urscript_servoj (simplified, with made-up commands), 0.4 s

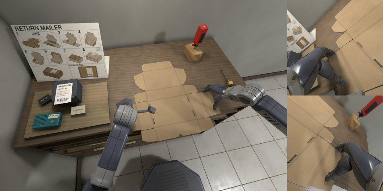R joints 64 45 -89 99 28 -69 34, 501 -228 838, -7 0 -100, 100 0 -7, 96, tips 15 -12 123, 21 106 124, 4 106 125, -13 107 122, -28 104 102. L joints 63 41 -85 99 26 -71 30, 501 223 839, -7 0 -100, -100 1 7, 96, tips 15 12 123, 21 -106 124, 4 -105 126, -13 -107 122, -28 -104 102. Torso joints 595. Base. Camera 239 217 1473, 48 -12 -87, -20 -98 2
right: servoj([1.1178, 0.7913, -1.5572, 1.7240, 0.4822, -1.1988, 0.5968])
right: rq_move(0)
right: set_thumb([0.015, -0.012, 0.123])
right: set_index([0.021, 0.106, 0.124])
right: set_middle([0.004, 0.106, 0.125])
right: set_ring([-0.013, 0.107, 0.122])
right: set_little([-0.028, 0.104, 0.102])
left: servoj([1.0995, 0.7198, -1.4887, 1.7237, 0.4454, -1.2338, 0.5310])
left: rq_move(0)
left: set_thumb([0.015, 0.012, 0.123])
left: set_index([0.021, -0.106, 0.124])
left: set_middle([0.004, -0.105, 0.126])
left: set_ring([-0.013, -0.107, 0.122])
left: set_little([-0.028, -0.104, 0.102])
set_torso([0.595])
set_base([0.000, 0.000, 0.0000])

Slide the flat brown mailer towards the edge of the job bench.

right: servoj([1.1191, 0.7940, -1.5575, 1.7268, 0.4951, -1.2167, 0.5942])
right: set_middle([0.004, 0.102, 0.127])
left: servoj([1.1005, 0.7218, -1.4895, 1.7284, 0.4557, -1.2504, 0.5312])
left: set_middle([0.004, -0.102, 0.126])
set_base([0.000, 0.000, 0.0004])
